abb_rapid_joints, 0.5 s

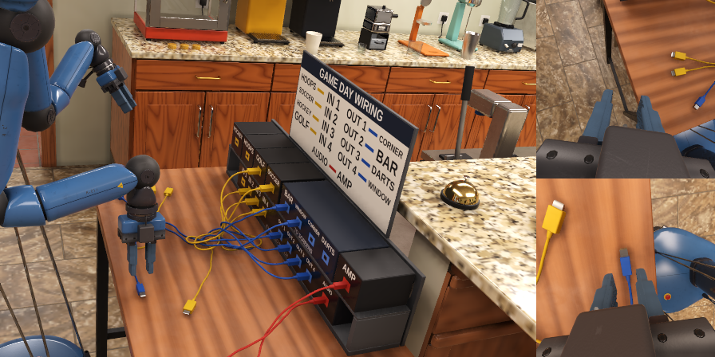R joints -10 -19 121 -12 -104 94, 307 -221 859, -1 -21 -98, -100 -6 2, 28. L joints 57 2 118 40 -112 -65, 383 440 992, 52 -29 -81, -46 -89 2, 34. Torso joints 738. Base. Camera 79 -1300 1662, 38 81 -44, 92 -36 14
T_ROB_R: MoveAbsJ [-10.1,-19.4,121.5,-12.0,-104.4,93.8], vmax, fine, tool0;
T_ROB_R: g_MoveTo 27.8;
T_ROB_L: MoveAbsJ [56.9,2.4,118.5,39.6,-112.2,-65.3], vmax, fine, tool0;
T_ROB_L: g_MoveTo 33.8;
Set_torso [737.7];
Set_base [0.0,0.0,0.0];

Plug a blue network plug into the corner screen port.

T_ROB_R: MoveAbsJ [-9.0,-20.4,114.7,-11.8,-95.6,96.5], vmax, fine, tool0;
Set_base [0.1,0.0,0.0];
